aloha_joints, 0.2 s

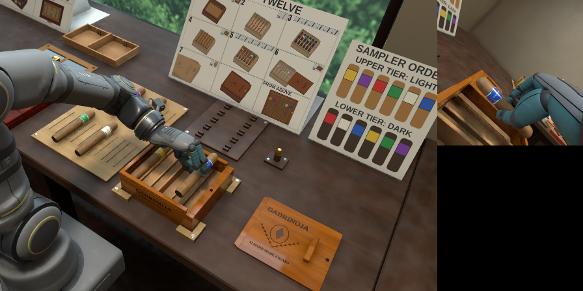R joints -7 -6 -2 136 -69 79 130, 337 -162 78, 0 -50 -87, -1 -87 50, 7, tips 14 26 104, 13 54 105, 6 37 53. Torso joints 448. Base. Camera -89 -425 656, 63 33 -71, 53 -85 8
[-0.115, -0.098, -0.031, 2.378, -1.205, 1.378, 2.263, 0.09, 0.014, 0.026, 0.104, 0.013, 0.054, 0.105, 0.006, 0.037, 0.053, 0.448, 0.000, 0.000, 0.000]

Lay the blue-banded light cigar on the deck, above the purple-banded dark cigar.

[-0.116, -0.081, -0.028, 2.383, -1.216, 1.381, 2.275, 0.00, 0.015, 0.036, 0.101, 0.015, 0.044, 0.102, 0.006, 0.038, 0.053, 0.448, 0.000, 0.000, 0.000]
